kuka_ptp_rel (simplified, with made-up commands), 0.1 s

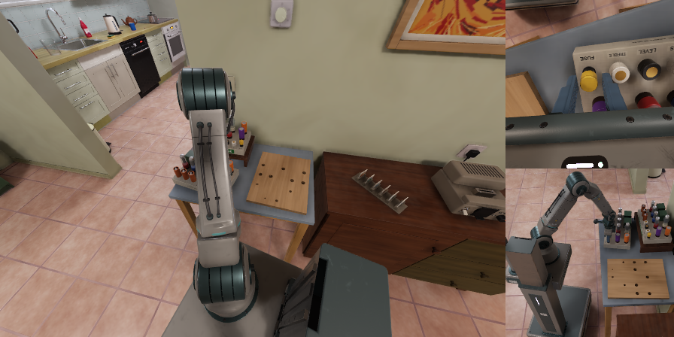R joints 61 34 7 120 -9 26 -138, 305 -356 85, 0 0 -100, 100 1 0, 32. Torso joints 541. Base. Head -67 47. Camera -44 77 772, 27 -63 -73, -92 -40 0

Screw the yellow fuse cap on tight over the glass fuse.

PTP_REL {A1 -0.08, A2 -0.01, A3 -0.04, A4 0.01, A5 0.00, A6 -0.01, A7 0.04}
GRIP(0.3)
